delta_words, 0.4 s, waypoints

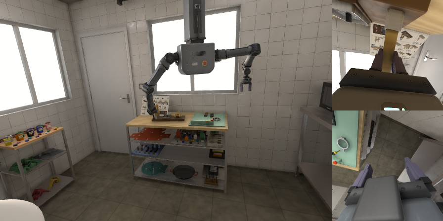R 884 318 1915, 0 100 0, 98 0 21, 94. L -168 523 2022, 17 26 95, -98 0 18, 27. Base. Camera 655, -2 25 97, 100 7 0

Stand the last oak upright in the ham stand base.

R right 0 L left 1 down 11 tipaway 0 close 26
